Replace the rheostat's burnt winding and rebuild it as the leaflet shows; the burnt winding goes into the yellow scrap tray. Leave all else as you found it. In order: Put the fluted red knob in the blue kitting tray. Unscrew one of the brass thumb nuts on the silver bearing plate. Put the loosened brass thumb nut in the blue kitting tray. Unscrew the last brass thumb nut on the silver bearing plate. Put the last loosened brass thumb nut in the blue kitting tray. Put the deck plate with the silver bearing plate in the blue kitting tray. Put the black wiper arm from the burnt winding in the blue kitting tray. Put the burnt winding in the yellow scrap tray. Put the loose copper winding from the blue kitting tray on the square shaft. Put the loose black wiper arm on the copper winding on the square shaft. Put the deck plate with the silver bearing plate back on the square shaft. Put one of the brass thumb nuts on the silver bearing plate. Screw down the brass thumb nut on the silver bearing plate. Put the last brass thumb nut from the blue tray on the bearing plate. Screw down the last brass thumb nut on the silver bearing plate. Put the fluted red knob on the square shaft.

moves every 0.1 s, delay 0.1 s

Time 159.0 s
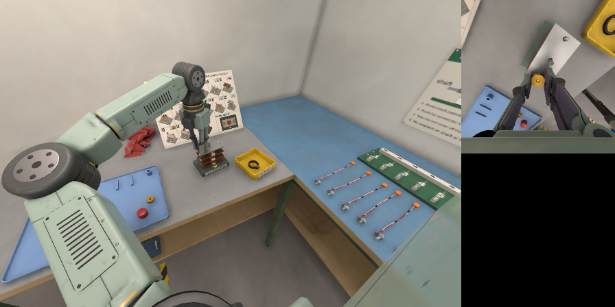C541 R470600378500600500584500446022e422558304

R500500501500562500500
R500500501500564500500e501505503
R500500501500564500500e501494498
R501500501500562500500
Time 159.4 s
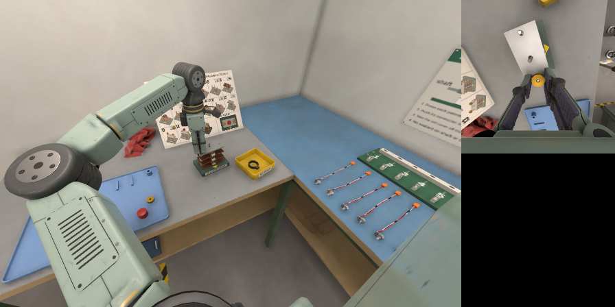C541 R470600378500600500511500401022e422558304

R501500501500563500500
R501500501500564500500e501498500
R501500500500564500500e501494499
R501500500500563500500
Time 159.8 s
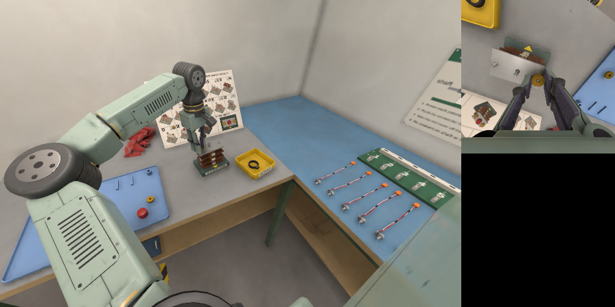C541 R470600378500600500429500429022e422557304

R501500500500562500500
R501500500500555500500
R501500500500546500500
R501500500500529500500
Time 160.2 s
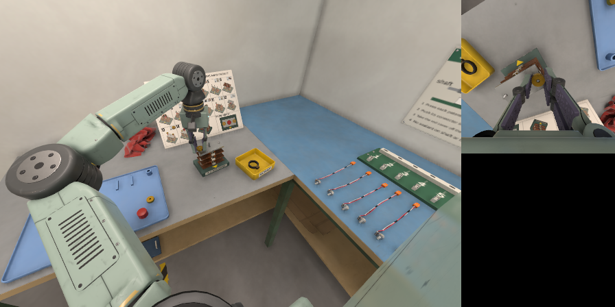C541 R470600378500600500400500507022e422559304

R501500500500512500500
hold
hold
R501500500500475500515
